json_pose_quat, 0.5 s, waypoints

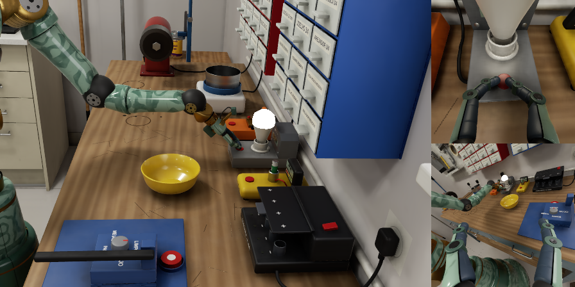R 338 -121 269, 16 95 -28, 91 -25 -32, 83, tips 0 -50 96, 0 49 97. L 444 504 46, 56 46 -68, 63 -77 0, 5, tips 0 8 96, 0 -8 97. Camera 1044 -373 585, -54 71 -45, 77 63 6
{"right": {"position": [0.338, -0.121, 0.269], "rotation": [0.458, -0.690, -0.406, -0.386], "gripper": 0.083, "thumb": [0.000, -0.050, 0.096], "index": [0.000, 0.049, 0.097]}, "left": {"position": [0.444, 0.504, 0.046], "rotation": [0.135, -0.864, -0.308, -0.375], "gripper": 0.005, "thumb": [0.000, 0.008, 0.096], "index": [0.000, -0.008, 0.097]}}

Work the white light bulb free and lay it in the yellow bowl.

{"right": {"position": [0.338, -0.120, 0.269], "rotation": [0.458, -0.690, -0.406, -0.387]}, "left": {"position": [0.444, 0.504, 0.076], "rotation": [0.141, -0.855, -0.305, -0.395], "gripper": 0.080, "thumb": [0.000, 0.045, 0.095], "index": [0.000, -0.045, 0.096]}}
